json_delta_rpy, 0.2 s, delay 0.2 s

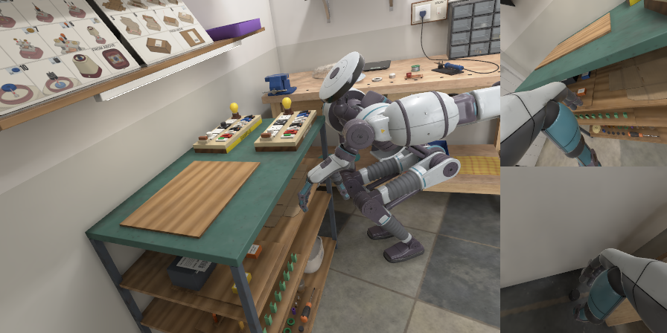R 558 -633 62, -3 -4 -100, 13 -99 3, 50, tips 21 23 153, 34 93 155, 9 94 154. L 533 505 781, 1 0 -100, -100 4 -1, 119, tips 22 14 152, 30 -130 154, 6 -130 154. Base. Camera 773 1356 1385, -2 -90 -44, -97 12 -20

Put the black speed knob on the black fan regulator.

{}
